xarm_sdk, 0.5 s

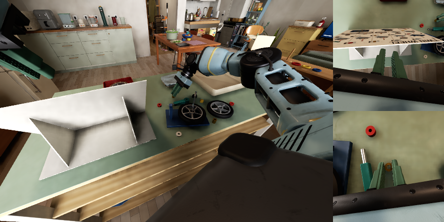R 637 -423 42, 14 53 -84, 97 -26 0, 17. L 507 24 343, 46 -25 -85, -48 -87 0, 15. Base. Camera 202 -49 430, 59 -43 -68, -59 -81 0
right.set_servo_cartesian([636.8, -422.6, 41.7, 179.9, -33.3, 75.2])
right.set_gripper_position(128)
left.set_servo_cartesian([506.7, 24.3, 342.7, -179.8, -31.7, -29.1])
left.set_gripper_position(117)
base.move(0.0, 0.0, 0.0)

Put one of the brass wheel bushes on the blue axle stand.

right.set_servo_cartesian([577.6, -420.7, 133.5, 179.8, -32.7, 82.2])
right.set_gripper_position(1)
left.set_servo_cartesian([506.2, 24.5, 343.0, -179.8, -31.8, -29.1])
base.move(0.0, 0.1, 0.0)
